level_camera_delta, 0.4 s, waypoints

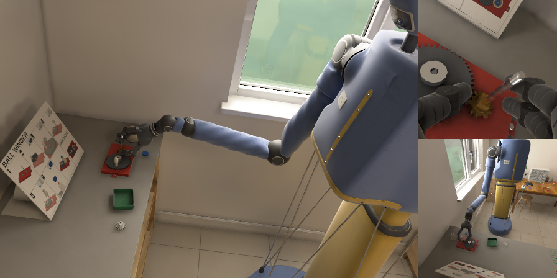R -242 1177 1395, -77 63 2, -26 -36 90, 38, tips 0 -31 177, 15 29 178, -15 30 178. Base. Camera 1237, 9 61 79, 99 -14 0

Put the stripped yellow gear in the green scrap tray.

R501509501500500500487t500507498i500494499m500493499 B500500500
